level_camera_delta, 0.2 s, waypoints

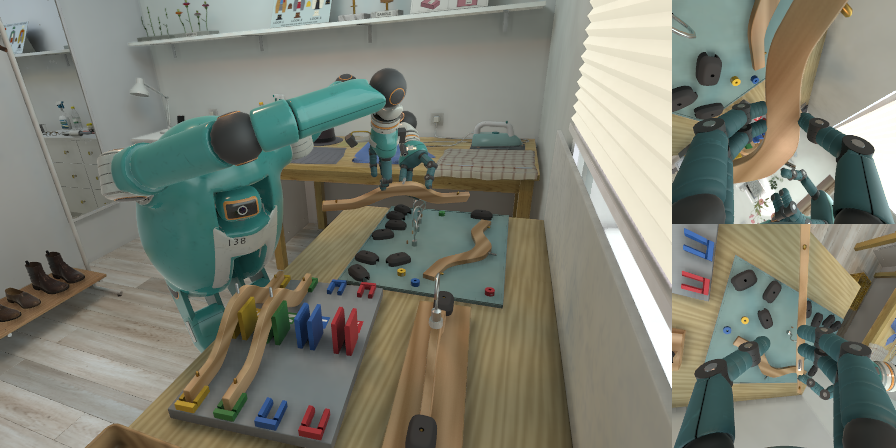R 86 289 922, -3 89 45, -11 -45 89, 30, tips 0 -24 145, 12 23 147, -12 23 147. L 200 358 1019, 6 59 -80, 65 -64 -42, 31, tips 0 23 144, 12 -24 146, -12 -25 146. Base. Camera 563, -3 40 92, 100 7 0

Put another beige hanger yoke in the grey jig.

R521491520503511502501t500500500i500500500m500500500 L490492489491511494485t500464481i500531487m500531487 B500500500
